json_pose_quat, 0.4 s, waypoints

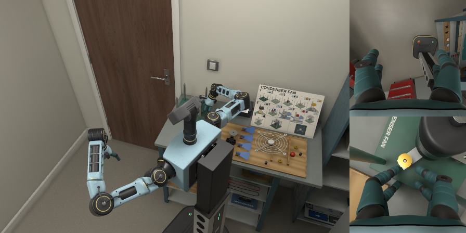R 361 -568 38, 28 30 -91, 72 -69 0, 28, tips 19 -22 131, 19 23 131, -19 22 131, -19 -22 131. L 339 321 314, 0 0 -100, 0 -100 0, 112, tips 19 66 131, 19 -66 131, -19 -66 131, -19 66 131. Base. Camera -515 737 1457, 49 -54 -69, -77 -64 -4
{"right": {"position": [0.361, -0.568, 0.038], "rotation": [0.084, -0.899, -0.383, -0.193], "gripper": 0.028, "thumb": [0.019, -0.022, 0.131], "index": [0.019, 0.023, 0.131], "middle": [-0.019, 0.022, 0.131], "ring": [-0.019, -0.022, 0.131]}, "left": {"position": [0.339, 0.321, 0.314], "rotation": [0.000, -1.000, 0.000, 0.001], "gripper": 0.112, "thumb": [0.019, 0.066, 0.131], "index": [0.019, -0.066, 0.131], "middle": [-0.019, -0.066, 0.131], "ring": [-0.019, 0.066, 0.131]}, "base": [0.000, 0.000, 0.000]}

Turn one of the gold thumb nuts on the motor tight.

{"right": {"position": [0.375, -0.560, 0.037], "rotation": [0.083, -0.900, -0.382, -0.192], "gripper": 0.029}, "base": [0.000, 0.000, -0.001]}
